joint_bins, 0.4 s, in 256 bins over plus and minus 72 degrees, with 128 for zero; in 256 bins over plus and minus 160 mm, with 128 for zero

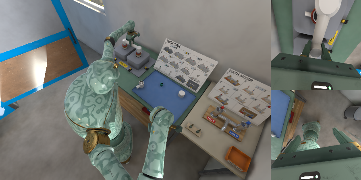R joints 129 48 -89 120 -103 124 -148, 365 -189 381, 0 0 -100, 0 -100 0, 110. L joints 106 99 -91 52 124 -115 -52, 225 785 213, 1 -1 -100, -68 -73 0, 31. Torso joints 309. Base. Camera 275 -380 1067, -2 56 -83, 100 -1 -3

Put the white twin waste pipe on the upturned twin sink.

128 128 128 128 128 128 128 255 127 124 127 117 128 131 120 51 128 128 128 128
